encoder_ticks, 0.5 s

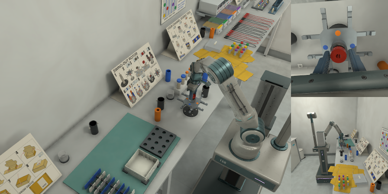R joints 70 32 -54 115 34 50 126, -113 -409 948, -1 0 -100, 100 2 -1, 43. Torso joints 512. Base. Camera 1043 35 2083, -59 -42 -69, -57 82 -1
2847,2412,1436,3358,2433,2611,3484,43,512,0,0,2048

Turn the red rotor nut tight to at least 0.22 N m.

2966,2349,1601,3360,2308,2564,2875,43,512,0,0,2048
